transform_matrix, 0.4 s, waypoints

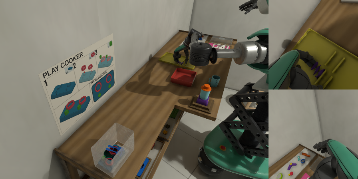R 430 -343 306, 60 48 -64, 69 -72 10, 96, tips 15 -12 123, 21 106 124, 4 106 125, -13 107 122, -28 104 102. L 537 178 26, -20 3 -98, -98 -5 20, 60, tips 15 -10 125, 24 -85 125, 6 -84 125, -10 -41 66, -21 -39 60. Base. Camera -141 1201 650, 61 -52 -60, -65 -76 0
right matrix: 0.416 0.687 0.595 0.430 0.498 -0.720 0.483 -0.343 0.761 0.096 -0.642 0.306; gripper: 0.096; thumb: 0.015 -0.012 0.123; index: 0.021 0.106 0.124; middle: 0.004 0.106 0.125; ring: -0.013 0.107 0.122; little: -0.028 0.104 0.102
left matrix: 0.042 -0.979 -0.197 0.537 -0.998 -0.049 0.027 0.178 -0.036 0.196 -0.980 0.026; gripper: 0.060; thumb: 0.015 -0.010 0.125; index: 0.024 -0.085 0.125; middle: 0.006 -0.084 0.125; ring: -0.010 -0.041 0.066; little: -0.021 -0.039 0.060
base: 0.000 0.000 0.000

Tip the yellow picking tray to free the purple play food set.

right matrix: 0.415 0.688 0.595 0.430 0.499 -0.720 0.483 -0.342 0.761 0.096 -0.642 0.306
left matrix: 0.104 -0.978 -0.179 0.529 -0.961 -0.052 -0.273 0.178 0.258 0.200 -0.945 0.027; gripper: 0.059; thumb: 0.015 -0.010 0.124; index: 0.024 -0.084 0.125; ring: -0.010 -0.041 0.065
